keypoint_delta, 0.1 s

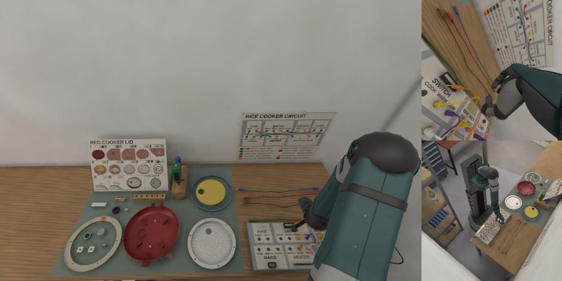R 426 808 424, 44 90 0, -1 0 100, 12, tips 17 28 107, 17 66 108, 6 43 74. Base. Camera 959, 0 66 75, 100 0 0

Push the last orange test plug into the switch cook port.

R498504501503500504502500495t500501500i500500501m500500500 B500500500
